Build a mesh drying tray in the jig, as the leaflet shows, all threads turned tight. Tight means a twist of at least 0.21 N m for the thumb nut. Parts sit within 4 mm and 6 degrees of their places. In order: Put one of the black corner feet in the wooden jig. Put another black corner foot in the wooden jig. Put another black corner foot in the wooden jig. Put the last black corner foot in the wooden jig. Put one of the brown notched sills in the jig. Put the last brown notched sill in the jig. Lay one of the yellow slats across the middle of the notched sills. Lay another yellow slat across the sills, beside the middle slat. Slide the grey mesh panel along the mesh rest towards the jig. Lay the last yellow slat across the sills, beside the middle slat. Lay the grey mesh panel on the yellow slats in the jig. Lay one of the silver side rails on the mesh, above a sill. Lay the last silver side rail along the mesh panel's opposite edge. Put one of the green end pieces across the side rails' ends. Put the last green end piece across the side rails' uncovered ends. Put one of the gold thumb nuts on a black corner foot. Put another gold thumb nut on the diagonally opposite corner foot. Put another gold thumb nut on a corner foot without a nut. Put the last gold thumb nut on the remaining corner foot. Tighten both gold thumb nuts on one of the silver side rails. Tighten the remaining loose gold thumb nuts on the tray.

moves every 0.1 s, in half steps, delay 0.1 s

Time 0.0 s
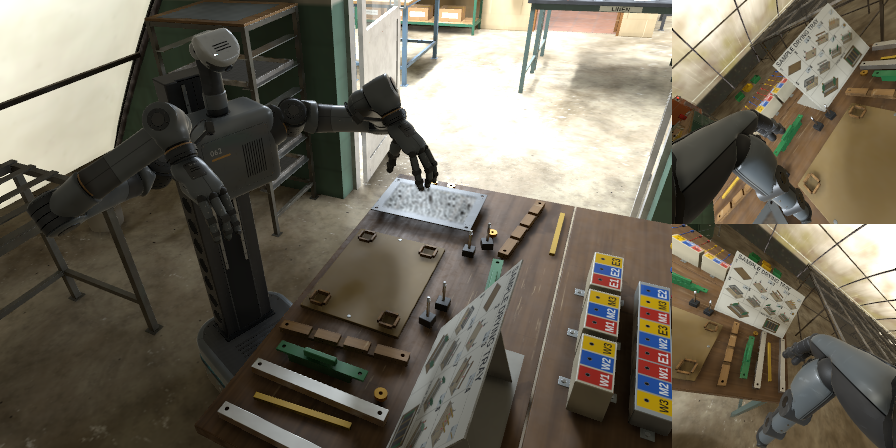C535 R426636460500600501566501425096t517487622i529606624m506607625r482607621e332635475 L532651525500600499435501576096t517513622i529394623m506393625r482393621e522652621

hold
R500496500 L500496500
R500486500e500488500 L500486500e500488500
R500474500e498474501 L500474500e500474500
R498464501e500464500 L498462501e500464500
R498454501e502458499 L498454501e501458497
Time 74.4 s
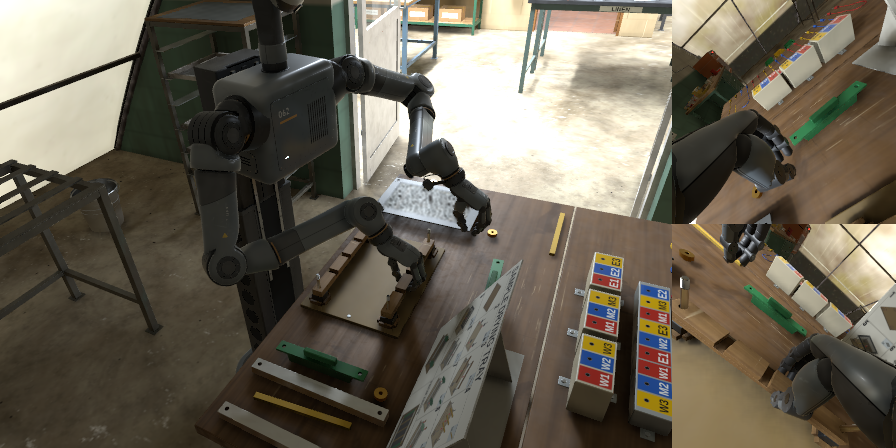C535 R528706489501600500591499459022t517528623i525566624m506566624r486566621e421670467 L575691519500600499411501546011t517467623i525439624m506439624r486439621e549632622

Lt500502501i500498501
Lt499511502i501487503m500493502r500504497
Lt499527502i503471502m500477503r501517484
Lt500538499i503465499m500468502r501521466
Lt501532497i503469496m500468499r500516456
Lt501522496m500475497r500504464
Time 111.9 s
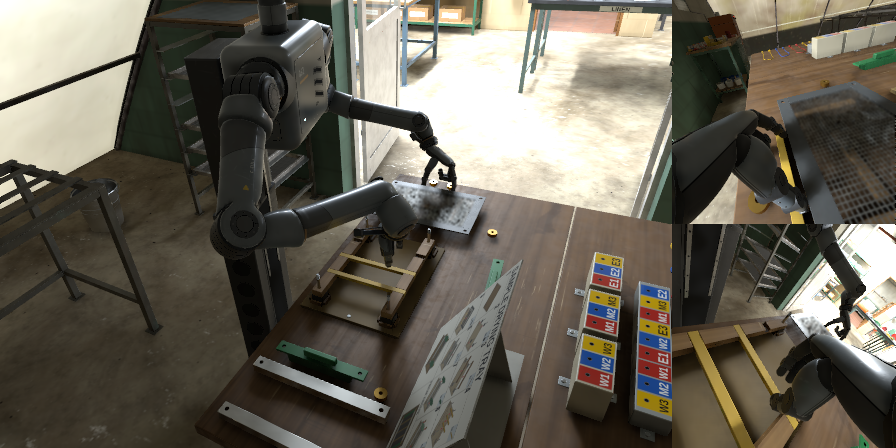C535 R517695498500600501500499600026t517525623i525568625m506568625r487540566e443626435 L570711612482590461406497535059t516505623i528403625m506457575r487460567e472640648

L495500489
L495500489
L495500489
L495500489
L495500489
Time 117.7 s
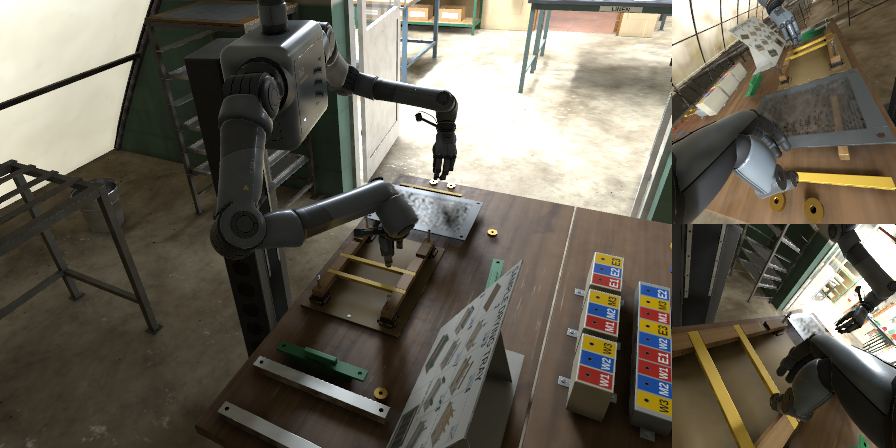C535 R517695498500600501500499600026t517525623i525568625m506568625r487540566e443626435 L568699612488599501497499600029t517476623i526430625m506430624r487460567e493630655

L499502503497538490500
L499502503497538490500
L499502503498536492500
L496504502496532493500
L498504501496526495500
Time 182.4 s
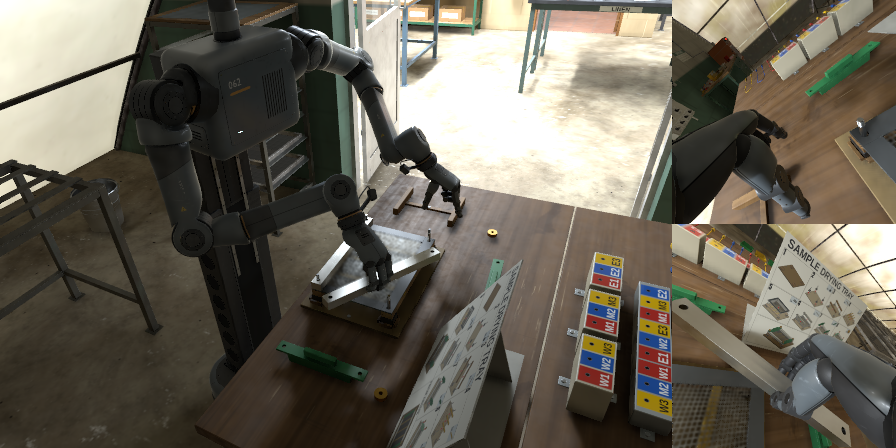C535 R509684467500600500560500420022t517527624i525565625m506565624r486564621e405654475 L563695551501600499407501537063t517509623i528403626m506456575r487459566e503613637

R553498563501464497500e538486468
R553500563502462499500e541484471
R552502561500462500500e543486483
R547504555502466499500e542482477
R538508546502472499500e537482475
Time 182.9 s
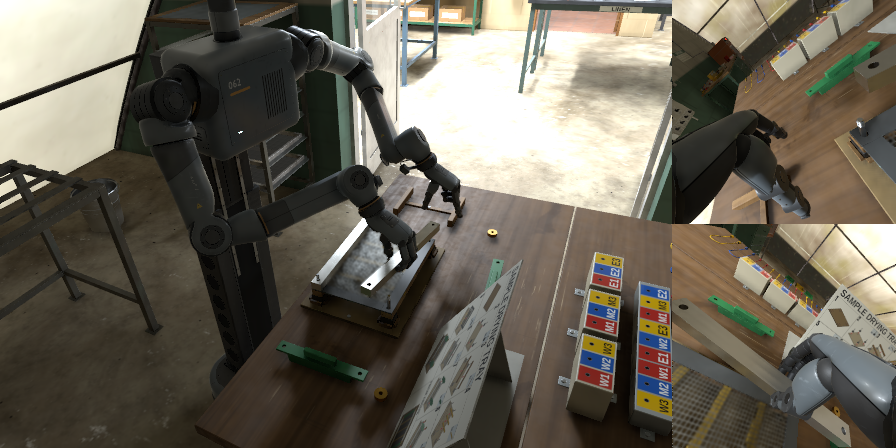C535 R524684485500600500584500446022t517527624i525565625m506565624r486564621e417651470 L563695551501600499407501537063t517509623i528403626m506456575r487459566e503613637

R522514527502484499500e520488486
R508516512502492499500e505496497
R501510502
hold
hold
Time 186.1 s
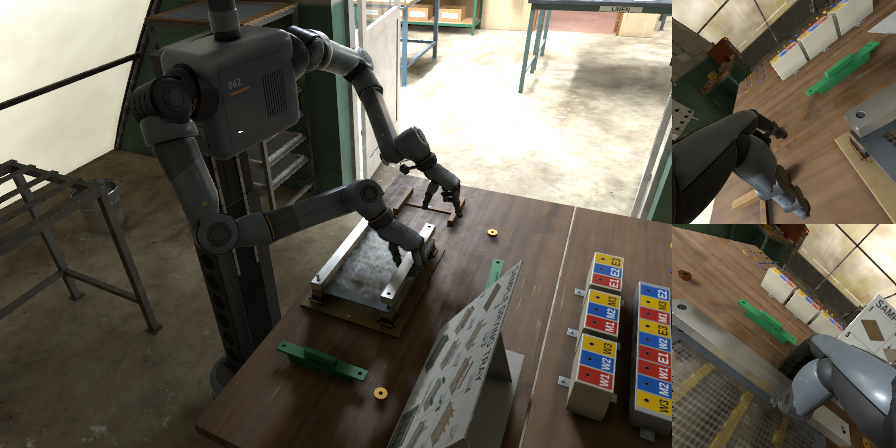C535 R529694489501600501591499459022t517527623i525565625m506565624r486565621e421648467 L563695551501600499407501537063t517509623i528403626m506456575r487459566e503613637

R501502506
R496502506
R495502503
R497502499
R499502498
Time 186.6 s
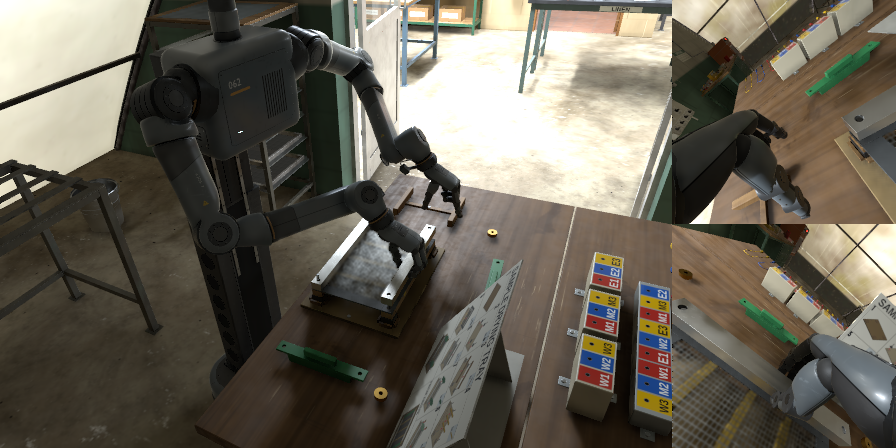C535 R529695490501600501591499459022t517527623i525565625m506565624r486565621e421649468 L563695551501600499407501537063t517509623i528403626m506456575r487459566e503613637

R501502497
hold
hold
R500512500501500502500t504532488
R500524500
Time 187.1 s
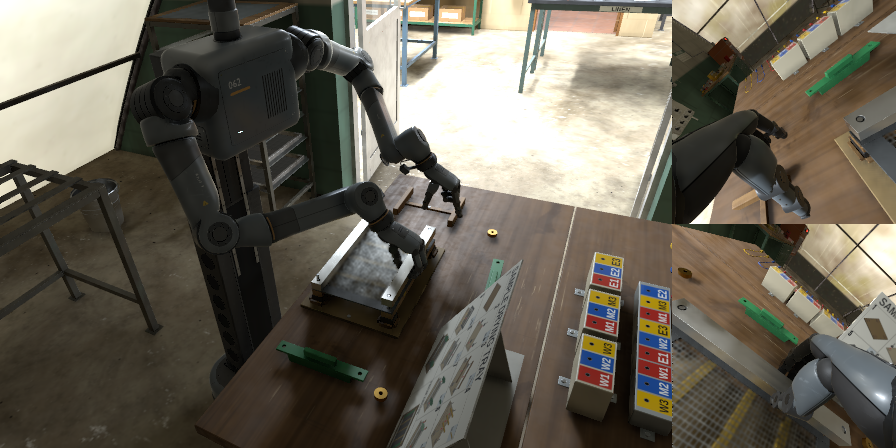C535 R529696489501600501591499459022t517527623i525565625m506565624r486565621e421649467 L563695551501600499407501537063t517509623i528403626m506456575r487459566e503613637

R500522500
R500512500
R498504501
hold
R499500498
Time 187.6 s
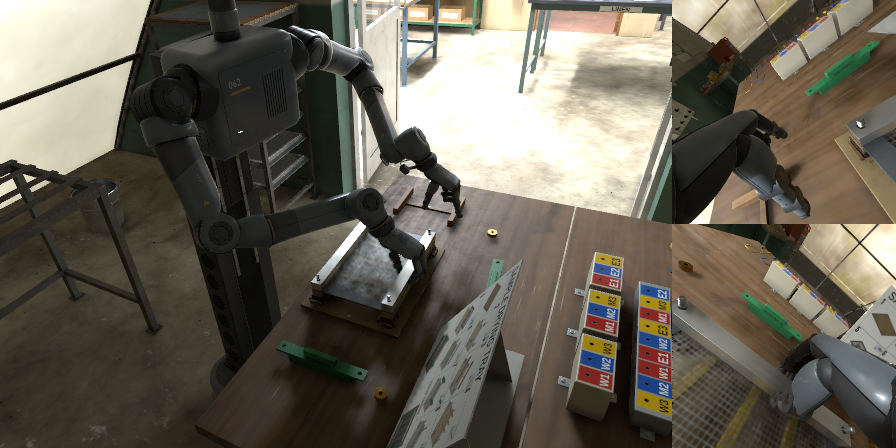C535 R529700489500600501591500459022t517527623i525565625m506565624r486564621e421649468 L563695551501600499407501537063t517509623i528403626m506456575r487459566e503613637

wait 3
Rt501517496i499491498m500495498r500497499
R500498500t501500500i500499500m500499500r500499500
R500496500t500499500i500501500m500501500r500501500
Rt500499500i500502500m500502500r500502500
R500496500t500499500i500502500m500503500r500503500
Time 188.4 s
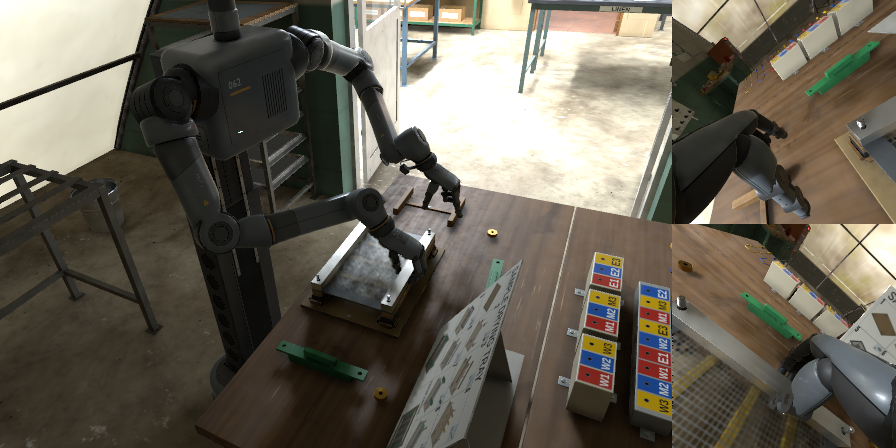C535 R529700489500600501591500459026t517524624i525567625m506566625r486565621e421649468 L563695551501600499407501537063t517509623i528403626m506456575r487459566e503613637

R498494501t500499500i500503500m500503500r500503500
R498490501t500493499i501508500m500508500r499509500
R499486498500498500500t500494500i501507500
R495472494500492500500t500496500
R488458488500486500500i500501500e489490468
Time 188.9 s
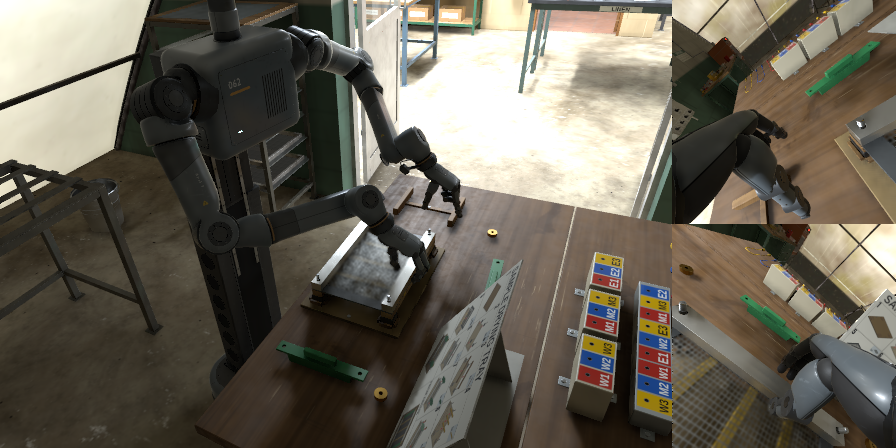C535 R529697489501600501592500460040t517518624i526575625m506574625r485574621e421649468 L563695551501600499407501537063t517509623i528403626m506456575r487459566e503613637

R473462473500476500500t500498500i500502500m500502500r500502500
R460474459500468500500m500502500r500502500
R454482451500464500500t500499500
R451486450501464502500
R453490450501464502500
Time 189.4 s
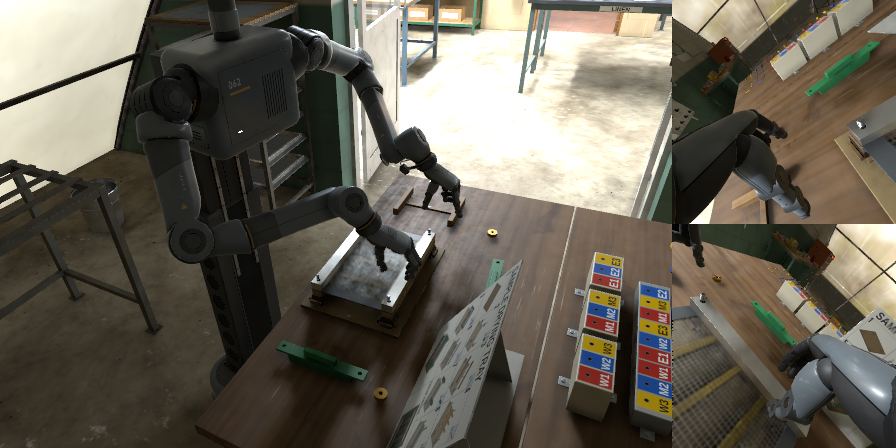C535 R520689480501600501599500486044t517516624i526577625m506577625r485577621e411645455 L563695551501600499407501537063t517509623i528403626m506456575r487459566e503613637

R453492450500462500500
R453494450500464500500
R451496450500464500500
R451498450500464500500
R451498450501464502500
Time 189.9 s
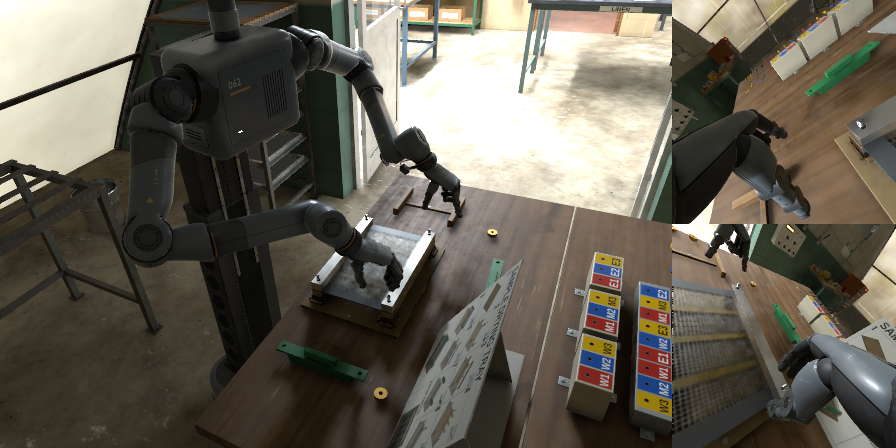C535 R506688466501600501598499521044t517516624i526577625m506577625r485577621e397632439 L563695551501600499407501537063t517509623i528403626m506456575r487459566e503613637

R454500451501462502500
R453502450499462503500
R451502450499464503500
R451502450500464500500
R451506450500464500500
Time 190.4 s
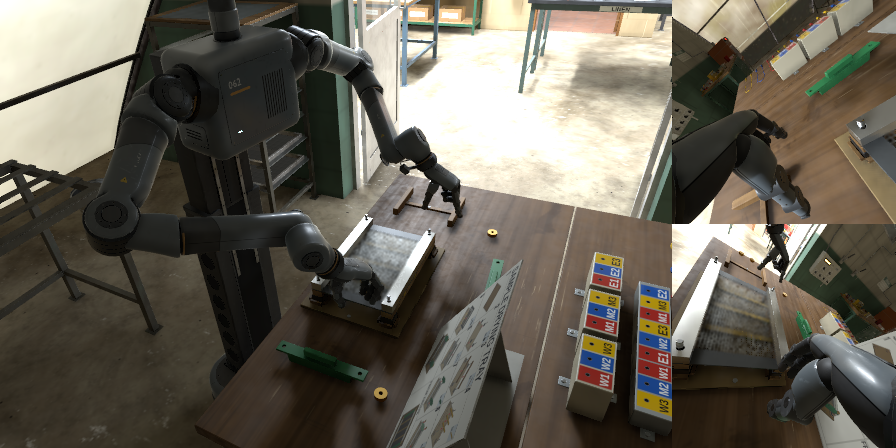C535 R493688452500600500585500553044t517516624i526577625m506577625r485577621e390614427 L563695551501600499407501537063t517509623i528403626m506456575r487459566e503613637

R451508450501462502500
R452508452501462502500
R454510451501462502500
R452514452501464502500
R456516455500464500500
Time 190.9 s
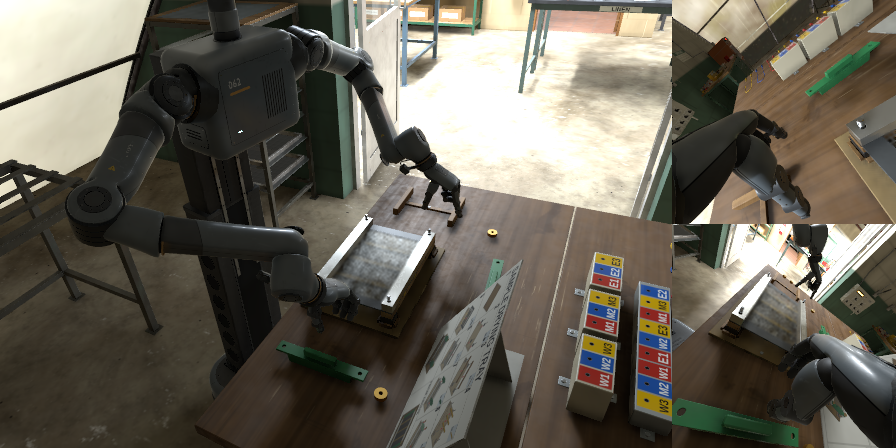C535 R480690439500600500562500579044t517516624i526577625m506577625r485577621e387606425 L563695551501600499407501537063t517509623i528403626m506456575r487459566e503613637

R462524463500468500500
R474530475500474500500
R487532486501484502500
R498526496e513508500
R500514500498500501500
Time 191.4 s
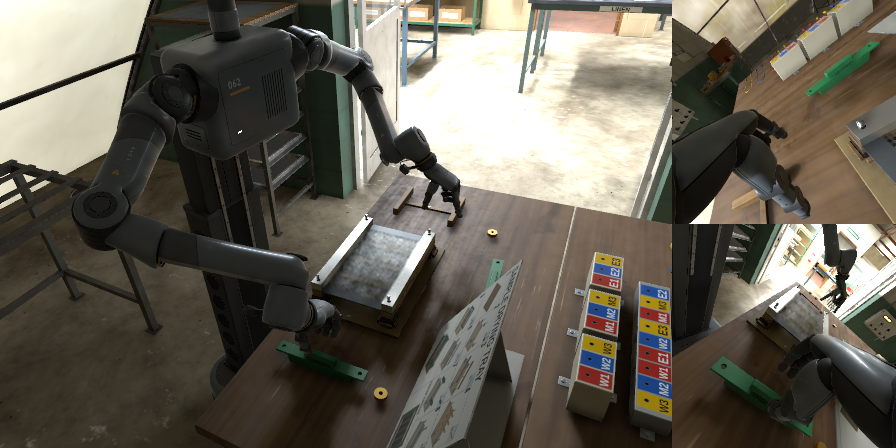C535 R473697431500600501542499591044t517516624i526577625m506577625r485577621e389609425 L563695551501600499407501537063t517509623i528403626m506456575r487459566e503613637

hold
hold
hold
hold
R500508500
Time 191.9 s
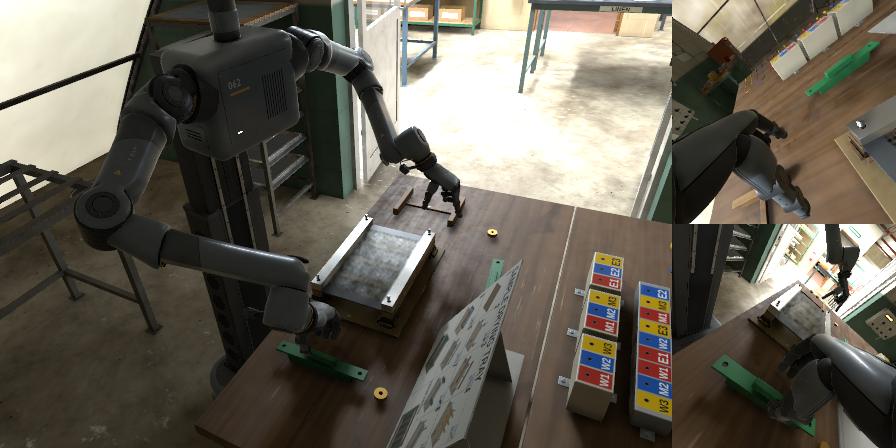C535 R473698431500600500543500590044t517516624i526577625m506577625r485577621e390609425 L563695551501600499407501537063t517509623i528403626m506456575r487459566e503614637

R500518500
R500532500500502500500
R500546500
R498554501500502500500
R498550501
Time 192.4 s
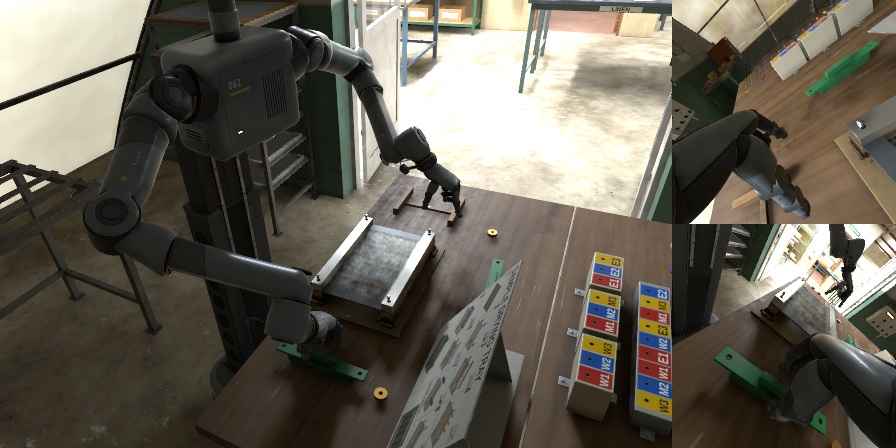C535 R473707431500600501544500590044t517516624i526577625m506577625r485577621e392613426 L563695551501600499407501537063t517509623i528403626m506456575r487459566e503614637

R500538500
R500524500
hold
hold
R500500500
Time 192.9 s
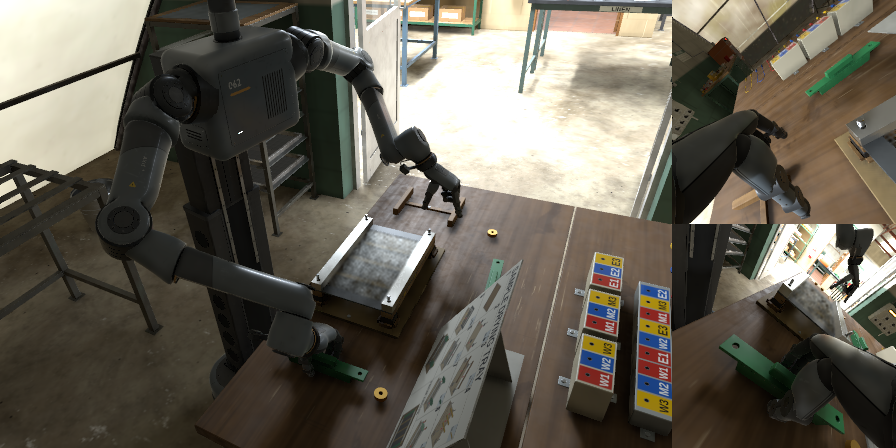C535 R472714431500600500544500590044t517516624i526577625m506577625r485577621e394618428 L563695551501600499407501537063t517509623i528403626m506456575r487459566e503614637

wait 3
R500500500t500506500i499494500m500494500r501494500
R500502500t500512500i499488500m500489500r501488500
Rt500512500i499487500m500488500r501488500
Rt500511500i499493500m500489500r501494500
Rt500500499m500499500
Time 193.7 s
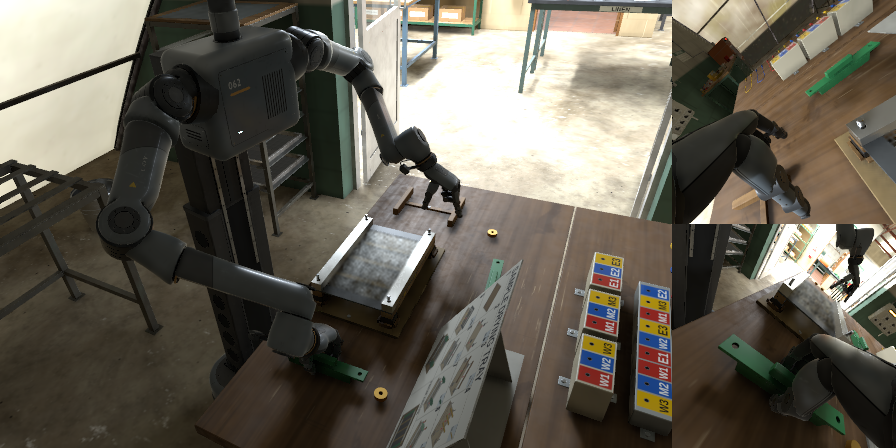C535 R473714431500600500544500590029t517524624i525569625m506569625r485569621e394618429 L563695551501600499407501537063t517509623i528403626m506456575r487459566e503614637

Rt501512496i499492497m500498498r500497499
Rt502524492i499486495m500495497r500496499
Rt503533487i499482493m500492496r500495498
Rt503532488
Ri498481494m500491497
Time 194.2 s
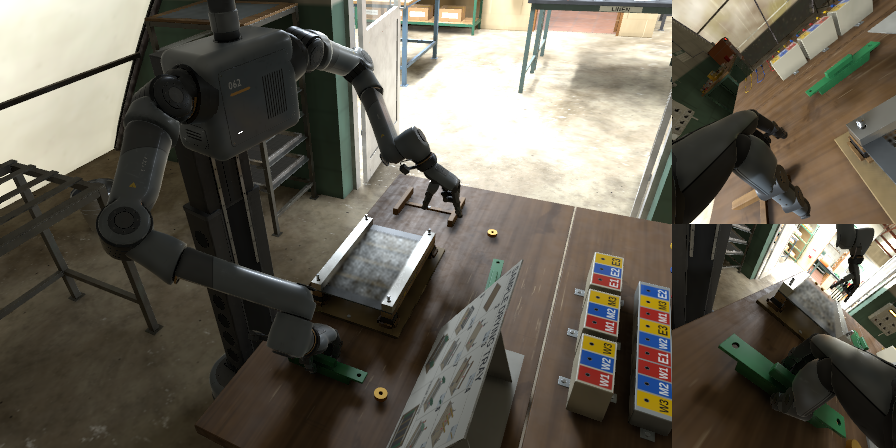C535 R473714431500600500544500590022t517527623i525565625m506566624r486565621e394618429 L563695551501600499407501537063t517509623i528403626m506456575r487459566e503614637

R499488503
R502476508
R511462526
R521452548e493476490
R531444567e497476490
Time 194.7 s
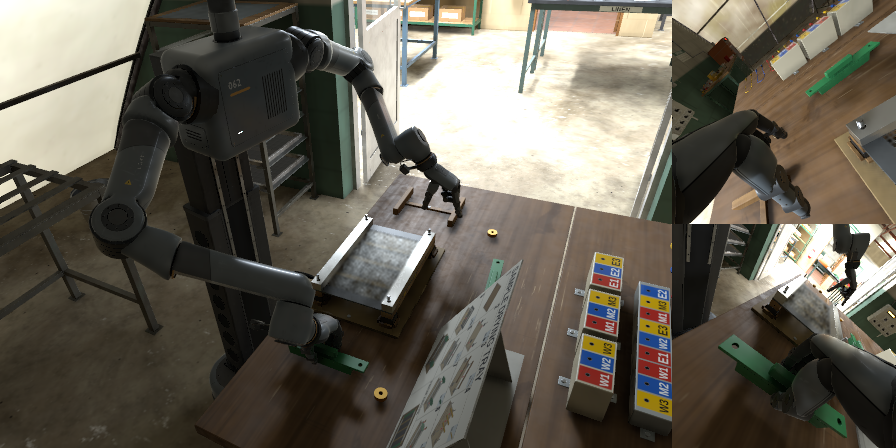C535 R474708435500600500544500590022t517527623i525565625m506565624r486565621e393616428 L563695551501600499407501537063t517509623i528403626m506456575r487459566e503614637

R537442580e503482492
R538444586e508488494
R539446588e515494495
R540452590502502499500e523502497
R540462590
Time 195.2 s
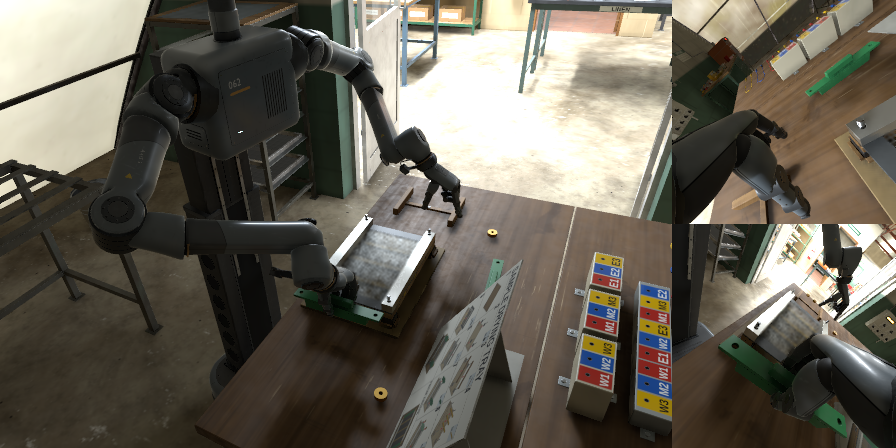C535 R484693458500600500544500590022t517527623i525565625m506565624r486565621e394612425 L563695551501600499407501537063t517509623i528403626m506456575r487459566e503613637

R536482578
R529502564
R515518535
R503524512
hold
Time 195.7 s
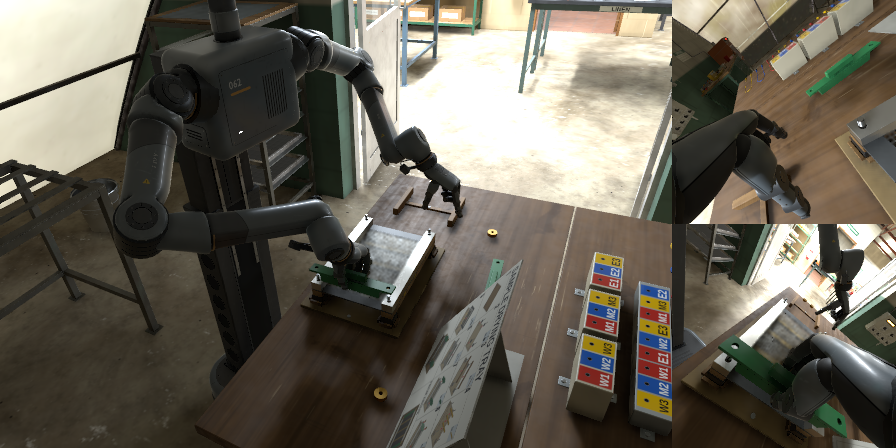C535 R491692474500600501545500589022t517527623i525565625m506565624r486565621e402616427 L563695552501600499407501537063t517509623i528403626m506456575r487459566e503613637

R497504499
hold
hold
hold
R502502499
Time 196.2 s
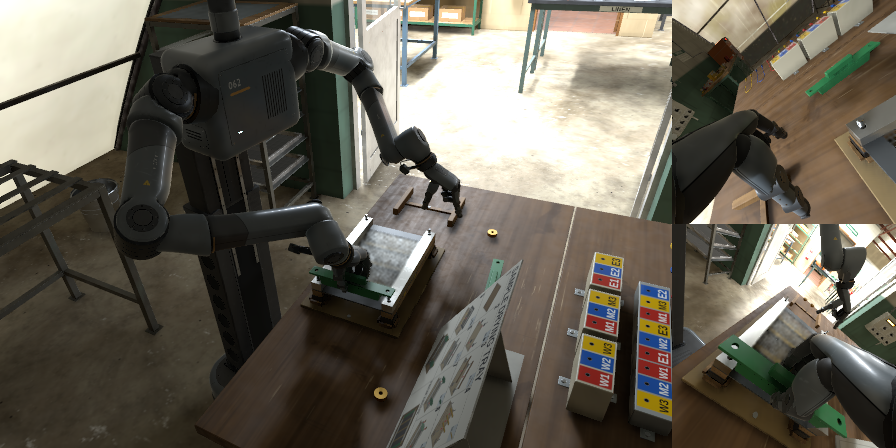C535 R491694474500600501545499589022t517527623i525565625m506565624r486565621e402617428 L563695551501600499407501537063t517509623i528403626m506456575r487459566e503613637

R503506501501498502500
R501508502
R503508501501498502500
R504508498
R503506501
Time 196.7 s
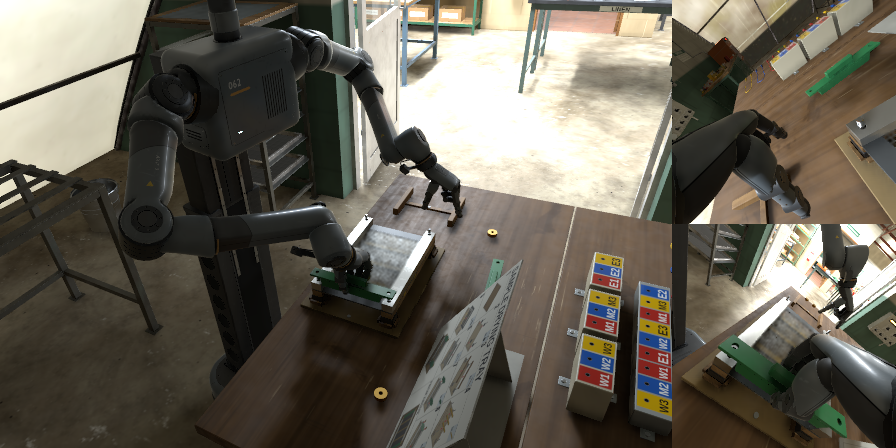C535 R492696474499600502543499590022t517527623i525565625m506565624r486565621e404618428 L563695551501600499407501537063t517509623i528403626m506456575r487459566e503613637

R500504504
R495502504
R494502501
R496502495t505531488i498481493r500496499
R499502494
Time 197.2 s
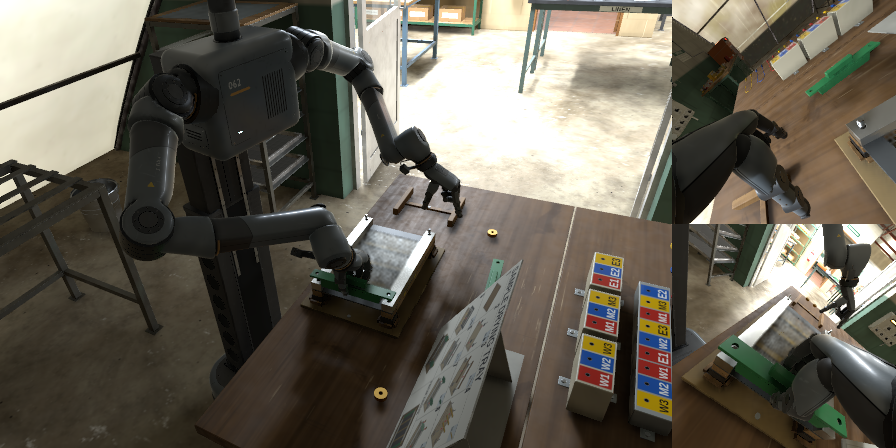C535 R491697474499600502543499590022t517527623i525565625m506565624r486565621e404619429 L563695551501600499407501537063t517509623i528403626m506456575r487459566e503613637

R500506496
R502508499
R503508501
R504508498
R503506501
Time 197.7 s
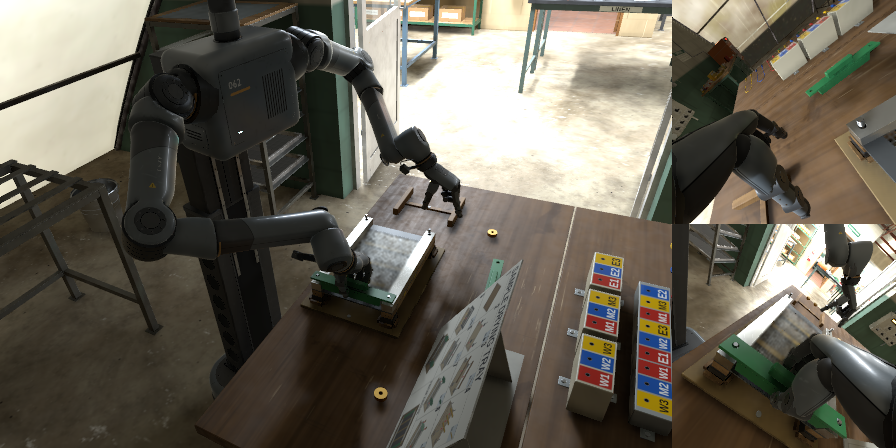C535 R492699474499600502543499590022t517527623i525565625m506566624r486565621e404619429 L563695551501600499407501537063t517509623i528403626m506456575r487459566e503613637

R500502504
R497500504
R494500501
R495502498
R497502495
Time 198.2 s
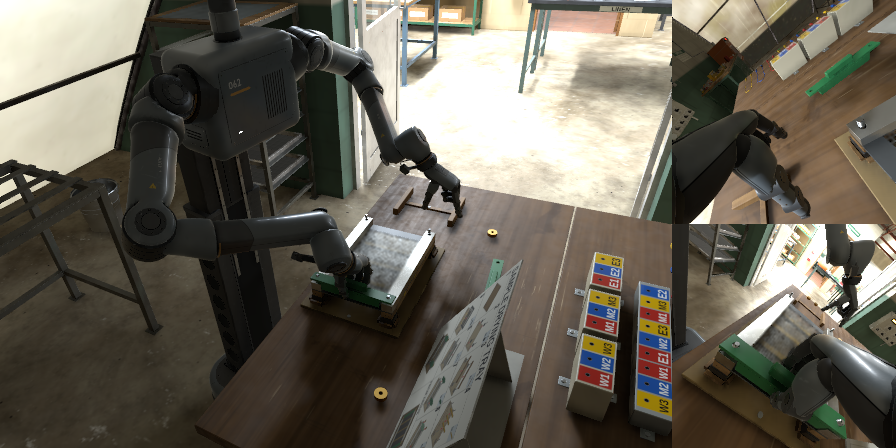C535 R491699474499600502543499590022t517527623i525565625m506565624r486565621e404620429 L563695551501600499407501537063t517509623i528403626m506456575r487459566e503613637

R502502495
R505502497
R504502500
R502504504
R500504504
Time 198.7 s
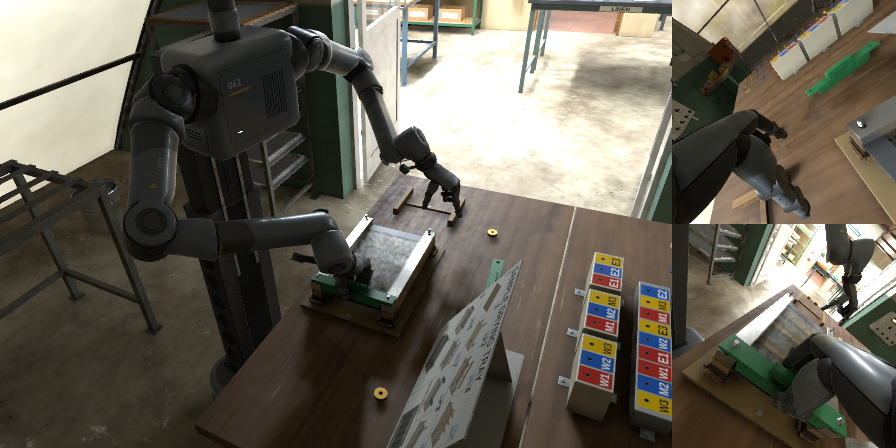C535 R492700474499600501543499590022t517527623i525565625m506565624r486565621e405620429 L563695552501600499407501537063t517509623i528403626m506456575r487459566e503613637

R498506501
R497508499
R497512499
R497514499
R500500500
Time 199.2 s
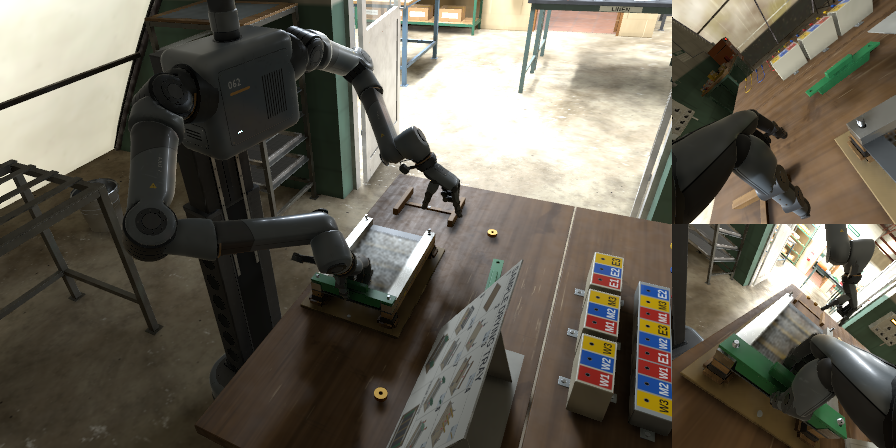C535 R492700474499600501543499590022t517527623i525565625m506565624r486565621e404620430 L563695552501600499407501537063t517509623i528403626m506456575r487459566e503613637

hold
hold
R500498500
Rt503531489
hold
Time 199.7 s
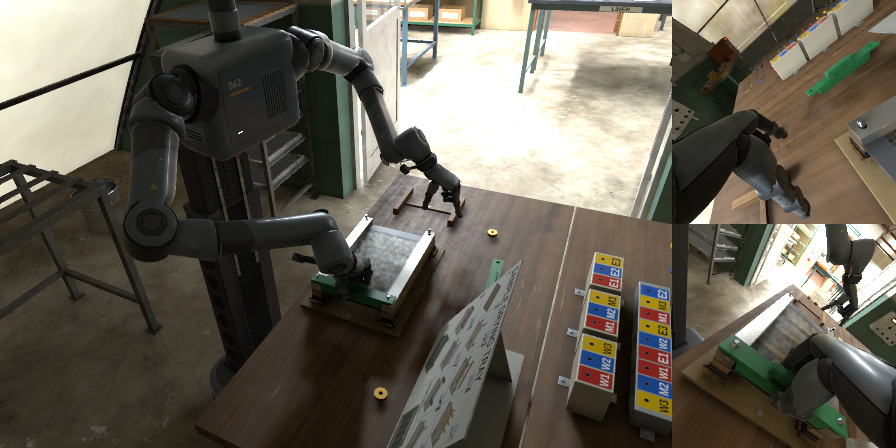C535 R492700474499600501543499590022t517527623i525565625m506565624r486565621e404620430 L563695551501600499407501537063t517509623i528403626m506456575r487459566e503614637

R500500500499500503500
R504500498500498504500
R503500501500498504500
R500500504
R495500504
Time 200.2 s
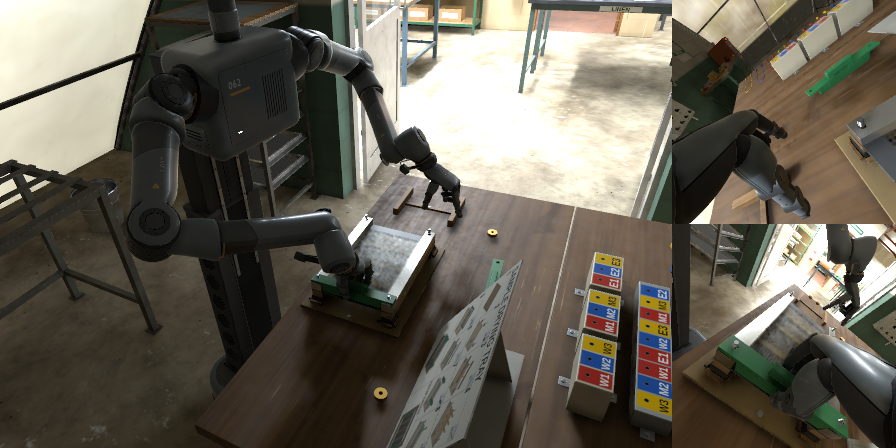C535 R492700474496600501542501591022t517527623i525565625m506565624r486565621e406620430 L563695551501600499407501537063t517509623i528403626m506456575r487459566e503613637

R492502502
R494502496t503530489m500492497r500497499
R496502493
R502500495
R505500497
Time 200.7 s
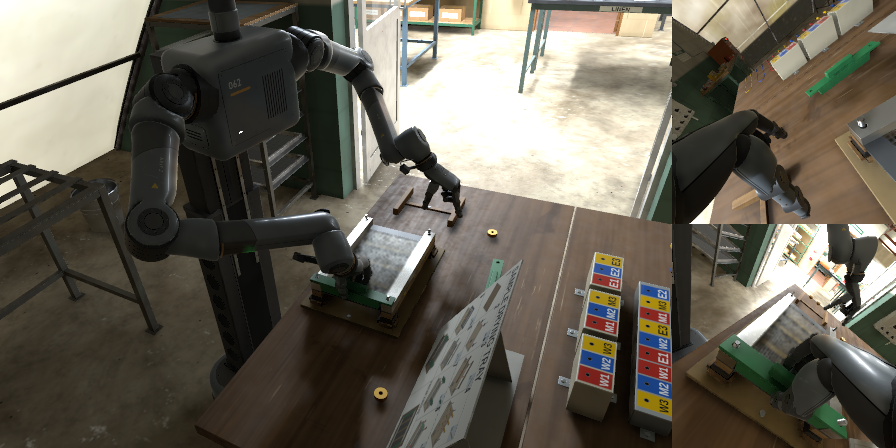C535 R491700474496600501543501590022t517527623i525565625m506565624r486565621e405620429 L563695551501600499407501537063t517509623i528403626m506456575r487459566e503613637

R506502499
R502502504
R498500505
R495500503
R494500496500498500500
